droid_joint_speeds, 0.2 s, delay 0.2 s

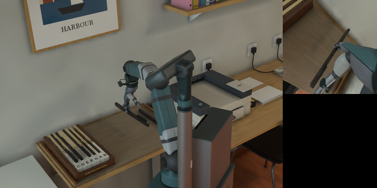R joints 39 25 83 72 -10, 447 -305 143, -52 29 -80, 70 -39 -60, 96, tips 15 -36 106, 23 130 107, 2 131 108. Torso joints 476. Base. Camera -566 1290 1233, 46 -76 -47, -87 -49 -5

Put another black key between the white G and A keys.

[-0.43, -0.06, 0.09, -0.03, 0.43, 0.00, 0.000, 0.000, 0.000, 0.000, 0.000, 0.000, 0.005, -0.002, 0.002, 0.000, 0.000, 0.000, 0.00]
